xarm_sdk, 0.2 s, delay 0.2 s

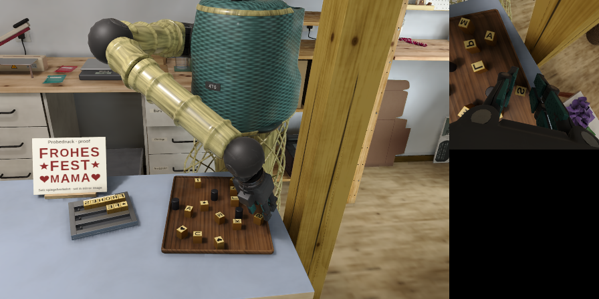R 548 356 895, -50 6 -86, 12 99 -1, 34. Base. Camera 1269 606 1460, -79 -40 -47, -48 88 4
arm.set_servo_cartesian([548.3, 356.4, 895.5, -179.5, -30.2, 172.7])
arm.set_gripper_position(259)
base.move(0.0, 0.0, 0.0)

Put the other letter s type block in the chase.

arm.set_servo_cartesian([548.4, 356.6, 888.1, -179.6, -30.1, 172.7])
base.move(0.1, 0.0, 0.0)
